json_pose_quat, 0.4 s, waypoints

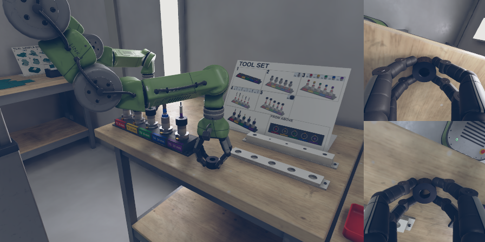R 381 -322 20, 0 0 -100, -38 92 0, 25, tips 18 -20 147, 18 21 146, -18 21 146, -18 -21 147. L 597 214 20, 0 0 -100, 97 26 0, 25, tips 18 20 147, 18 -21 147, -18 -20 147, -18 20 147. Base. Camera -160 -694 425, 68 63 -38, 67 -75 -4
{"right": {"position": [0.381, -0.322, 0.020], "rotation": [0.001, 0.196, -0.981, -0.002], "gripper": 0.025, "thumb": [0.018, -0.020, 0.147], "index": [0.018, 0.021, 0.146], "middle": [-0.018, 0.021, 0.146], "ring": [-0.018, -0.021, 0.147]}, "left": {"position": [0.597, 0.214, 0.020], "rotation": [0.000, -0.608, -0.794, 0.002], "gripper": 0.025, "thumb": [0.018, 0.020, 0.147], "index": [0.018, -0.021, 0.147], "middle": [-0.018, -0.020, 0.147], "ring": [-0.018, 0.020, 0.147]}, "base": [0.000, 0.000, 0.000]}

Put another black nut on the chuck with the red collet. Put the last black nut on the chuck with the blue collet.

{"right": {"position": [0.381, -0.321, 0.020], "rotation": [0.001, 0.195, -0.981, -0.001], "gripper": 0.004, "thumb": [0.018, -0.005, 0.141], "index": [0.018, 0.000, 0.138], "middle": [-0.018, -0.001, 0.138], "ring": [-0.018, 0.000, 0.138]}, "left": {"position": [0.597, 0.215, 0.020], "rotation": [0.000, -0.608, -0.794, 0.001], "gripper": 0.007, "thumb": [0.018, 0.008, 0.142], "index": [0.018, -0.003, 0.140], "middle": [-0.018, -0.003, 0.140], "ring": [-0.018, 0.003, 0.140]}}
